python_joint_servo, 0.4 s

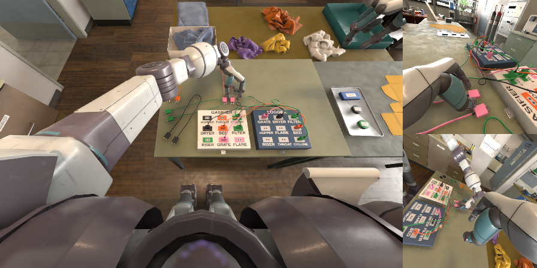R joints 109 83 -96 91 125 -80 -68, 554 -538 383, 0 0 -100, 26 97 0, 19, tips 21 31 153, 22 86 155, 9 55 93. L joints 70 -3 -82 35 117 -83 -52, 601 -195 21, -64 6 -77, 8 100 2, 20, tips 22 -30 153, 23 -86 155, 9 -55 93. Torso joints 563. Base. Head 0 69. Camera 92 0 697, 36 0 -93, 0 -100 0
right.servo_j([1.900, 1.442, -1.674, 1.586, 2.189, -1.400, -1.194])
right.gripper.move(0.019)
right.move_thumb(0.021, 0.031, 0.153)
right.move_index(0.022, 0.086, 0.155)
right.move_middle(0.009, 0.055, 0.093)
left.servo_j([1.214, -0.060, -1.437, 0.605, 2.047, -1.444, -0.913])
left.gripper.move(0.020)
left.move_thumb(0.022, -0.030, 0.153)
left.move_index(0.023, -0.086, 0.155)
left.move_middle(0.009, -0.055, 0.093)
torso.move(0.563)
base.move(0.000, 0.000, 0.000)
head.move(-0.001, 1.198)

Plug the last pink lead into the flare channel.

right.servo_j([1.900, 1.442, -1.674, 1.584, 2.189, -1.400, -1.195])
right.move_index(0.022, 0.085, 0.155)
right.move_middle(0.009, 0.054, 0.093)
left.servo_j([1.211, -0.065, -1.435, 0.594, 2.044, -1.445, -0.920])
left.move_thumb(0.021, -0.030, 0.153)
left.move_index(0.022, -0.086, 0.155)
left.move_middle(0.009, -0.054, 0.093)
